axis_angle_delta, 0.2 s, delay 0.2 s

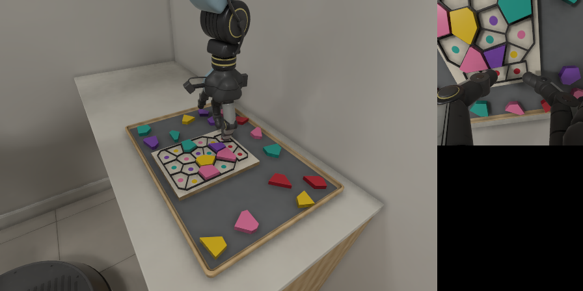R 774 40 77, 1 0 -100, 15 99 0, 40, tips 0 -33 176, 30 124 157, 0 31 178, -30 124 157. Camera 508 -448 444, 37 70 -62, 89 -45 2

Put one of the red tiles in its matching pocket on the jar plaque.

position: 7.9 6.1 0.2; rotation: 0.00 -0.01 1.00 17.1; gripper: 4.1; thumb: 0.0 -0.1 0.0; index: 0.0 0.1 -0.1; middle: 0.0 0.0 0.0; ring: 0.0 0.1 0.0
